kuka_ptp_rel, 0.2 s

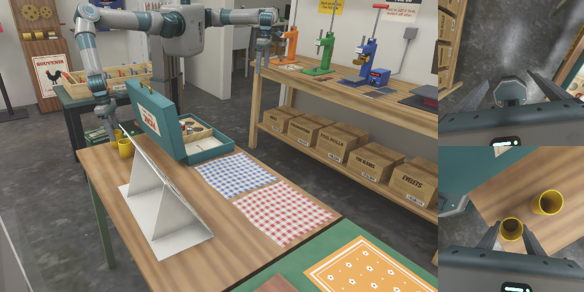R joints 64 119 -117 93 -61 36 -68, 108 -773 860, 17 6 -98, 35 -94 0, 59. L joints 95 4 -88 83 -86 93 -101, 595 -90 1092, 0 0 -100, 0 -100 0, 128. Torso joints 782. Base. Camera 1106 -1729 1526, -37 79 -48, 90 43 2

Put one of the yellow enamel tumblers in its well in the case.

R: PTP_REL {A1 -0.86, A2 0.79, A3 1.57, A4 0.65, A5 -0.17, A6 0.84, A7 0.32}
R: GRIP(49.0)
